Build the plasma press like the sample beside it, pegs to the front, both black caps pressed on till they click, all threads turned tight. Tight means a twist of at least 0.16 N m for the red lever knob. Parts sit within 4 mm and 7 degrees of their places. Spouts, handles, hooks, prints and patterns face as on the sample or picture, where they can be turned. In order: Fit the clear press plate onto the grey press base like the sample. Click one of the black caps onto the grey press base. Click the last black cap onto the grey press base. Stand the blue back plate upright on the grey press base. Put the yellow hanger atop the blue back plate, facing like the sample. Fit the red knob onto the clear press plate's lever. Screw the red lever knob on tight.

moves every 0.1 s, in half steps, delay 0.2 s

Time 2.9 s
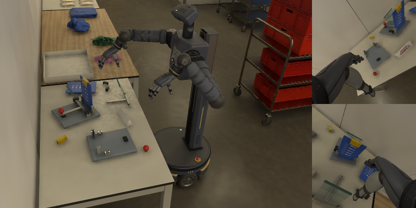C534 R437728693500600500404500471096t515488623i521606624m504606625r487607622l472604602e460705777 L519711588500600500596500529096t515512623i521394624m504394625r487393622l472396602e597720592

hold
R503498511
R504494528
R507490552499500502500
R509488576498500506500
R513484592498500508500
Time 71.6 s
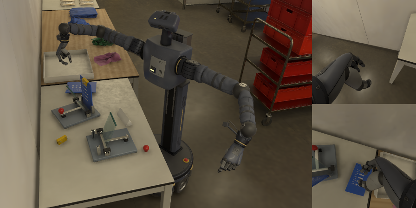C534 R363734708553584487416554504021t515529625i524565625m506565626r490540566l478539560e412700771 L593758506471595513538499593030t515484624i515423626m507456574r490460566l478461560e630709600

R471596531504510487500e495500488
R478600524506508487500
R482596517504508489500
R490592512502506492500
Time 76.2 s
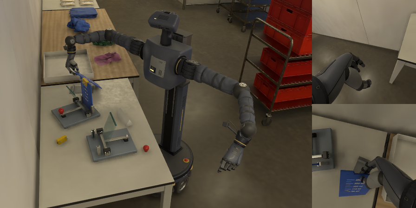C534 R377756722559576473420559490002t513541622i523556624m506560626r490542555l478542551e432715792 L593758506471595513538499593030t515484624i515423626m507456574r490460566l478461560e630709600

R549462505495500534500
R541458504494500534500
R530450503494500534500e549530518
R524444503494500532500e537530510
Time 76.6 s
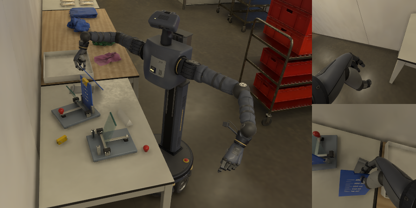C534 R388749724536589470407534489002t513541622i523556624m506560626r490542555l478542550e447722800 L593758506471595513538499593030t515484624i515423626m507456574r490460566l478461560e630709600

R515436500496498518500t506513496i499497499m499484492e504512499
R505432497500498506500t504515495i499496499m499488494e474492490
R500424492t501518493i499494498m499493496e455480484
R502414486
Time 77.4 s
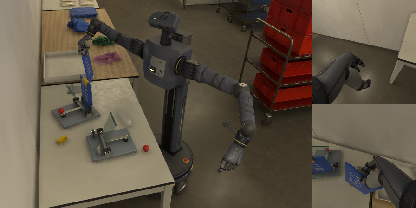C534 R392717720518593467402514487001t517539624i523557625m506554624r490543555l478542550e436718795 L593758506471595513538499593030t515484624i515423626m507456574r490460566l478461560e630709600

R515412440497496501500
R519418433497496501500t500518493i499493497
R522426425
R521434419497496501500
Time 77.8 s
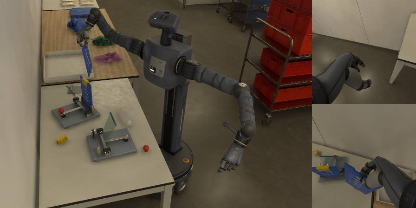C534 R395698708517593467402513483001t517539624i523556625m506554624r490543555l478542550e421706783 L593758506471595513538499593030t515484624i515423626m507456574r490460566l478461560e630709600

R523442415
R524446411497496501500e461440423
R525452407497496503500e471440426
R526458405497496503500e477444426
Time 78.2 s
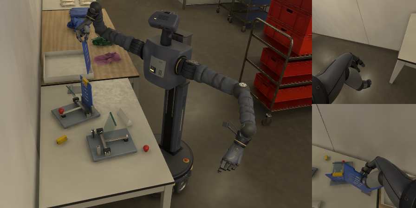C534 R400684690518592466403512481001t516539624i523556625m506554625r490543555l478542550e410693766 L593758506471595513538499593030t515484624i515423626m507456574r490460566l478461560e630709600

R526466403e482448423
R527470402497496501500
R527474402497496503500t499518492
R527478402497496503500
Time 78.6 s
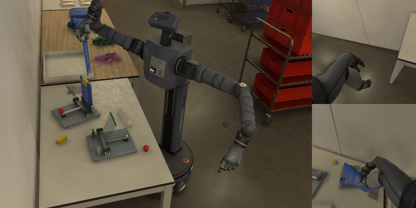C534 R405676669517592466403510478001t516539624i523556625m506554625r490543555l478542550e406681748 L593758506471595513538499593030t515484624i515423626m507456574r490460566l478461560e630709600

R527482402
R527484400497498501500
R527488400495496503500e510470421
R527490400e514472423
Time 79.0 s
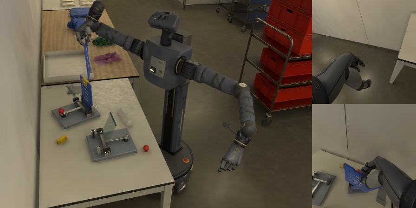C534 R411672647516592465403508475001t516539624i523556625m506554625r490543555l478542550e406673729 L593758506471595513538499593030t515484624i515423626m507456574r490460566l478461560e630709600

R527494402497496501500e519476420
R527498400497496501500e521482421
R527504400495496503500e525486422
R526510399
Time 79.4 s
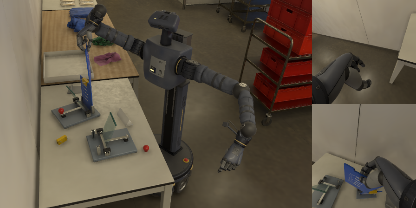C534 R417671624516592464404506472001t515539624i523556625m506555625r490543555l478542550e410668711 L593758506471595513538499593030t515484624i515423626m507456574r490460566l478461560e630709600

R524516403497496503500
R526522405497496503500
R525534407496496501500
R524542411496496501500
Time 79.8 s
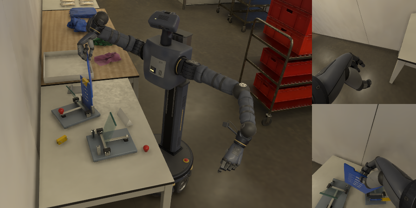C534 R422675602516592463405504469001t515539624i523556625m506555625r490543555l478542550e416667694 L593758506471595513538499593030t515484624i515423626m507456574r490460566l478461560e630709600

R521554419e524520445
R519564426497498503500t499517493m500492496e521522452
R517576438495496503500e510534461
R514586450495496503500e501544469
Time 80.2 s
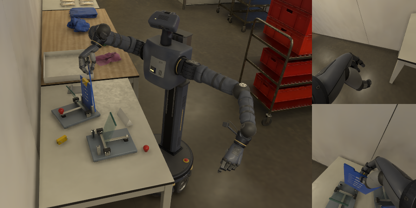C534 R427686582516591462406503467001t515540624i523556625m506555625r490543555l478542550e422671681 L593758506471595513538499593030t515484624i515423626m507456574r490460566l478461560e630709600

R509586465e496544478
R505582477497498501500e491542489
R504572487e489538494
R504560495e490532499
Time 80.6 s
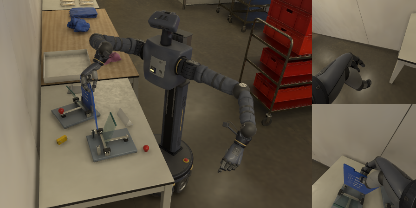C534 R430705572515591460406501465001t515540624i523556625m507555625r490543555l478542550e421681675 L593759506471595513538499593030t515484624i515423626m507456574r490460566l478461560e630709600

R503546499e494520500
R500534500
R500522500498498499500
R501512503
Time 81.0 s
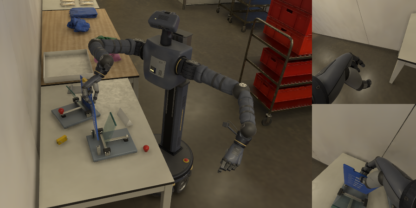C534 R431718570515590460407500464001t515540624i523556625m507555625r490543555l478542550e420686674 L593758506471595513538499593030t515484624i515423626m507456574r490460566l478461560e630709600

R499502502
hold
hold
R501496503
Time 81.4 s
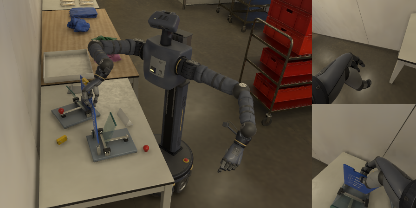C534 R431721570516590460407500464001t515540624i523556625m507555625r490543555l478542550e419688675 L593758506471595513538499593030t515484624i515423626m507456574r490460566l478461560e630709600

hold
hold
hold
hold
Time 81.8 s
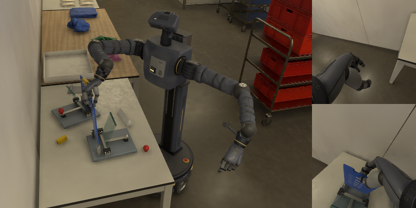C534 R431721570516590460407500464001t515540624i523556625m507555625r490543555l478542550e419688675 L593758506471595513538499593030t515484624i515423626m507456574r490460566l478461560e630709600

hold
R501494504
hold
hold
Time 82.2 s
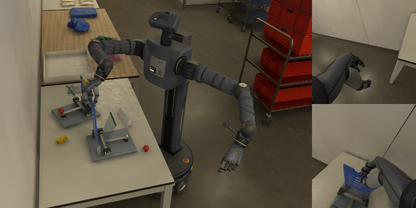C534 R431721570516590460407500464001t515540624i523556625m507555625r490543555l478542550e419688675 L593758506471595513538499593030t515484624i515423626m507456574r490460566l478461560e630709600

hold
R496500499500498500500
R490504497500496500500
R489508496500496500500
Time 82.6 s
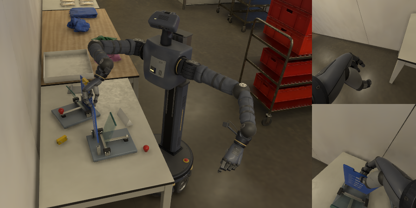C534 R431721570516590460407500463001t515540624i523556625m507555625r490543555l478542550e419688675 L593758506471595513538499593030t515484624i515423626m507456574r490460566l478461560e630709600

R490508497500496500500
R494506498
R500504500
R501504504
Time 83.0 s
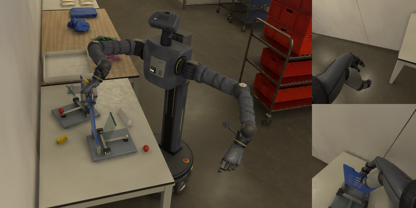C534 R428723569517590461408500461001t515540624i523556625m507555625r490543555l478542550e419690675 L593758506471595513538499593030t515484624i515423626m507456574r490460566l478461560e630709600

R500506506
R497504510t498517493
R496500511
R497498510
